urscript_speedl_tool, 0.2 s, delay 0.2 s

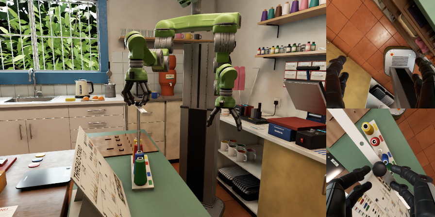R -113 149 943, 1 100 0, 95 -1 -31, 37, tips 18 -26 147, 18 26 147, -18 26 147, -18 -26 146. L 301 277 1039, 0 100 0, -88 0 48, 126, tips 18 74 147, 18 -74 147, -18 -74 147, -18 74 147. Base. Camera 484, 0 18 98, 100 -1 0

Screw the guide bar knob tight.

speedl(in_tool([0.003, 0.035, -0.002, -0.01, -0.03, -1.99]), a=5) # right
rq_move(179) # right
set_thumb([0.000, 0.000, 0.000]) # right
set_index([0.000, 0.000, 0.000]) # right
set_middle([0.000, 0.000, 0.000]) # right
set_ring([0.000, 0.000, 0.000]) # right
speedl(in_tool([0.000, 0.000, 0.000, 0.00, 0.00, 0.00]), a=5) # left
rq_move(0) # left
set_thumb([0.000, 0.000, 0.000]) # left
set_index([0.000, 0.000, 0.000]) # left
set_middle([0.000, 0.000, 0.000]) # left
set_ring([0.000, 0.000, 0.000]) # left
set_base([0.000, 0.000, 0.00])
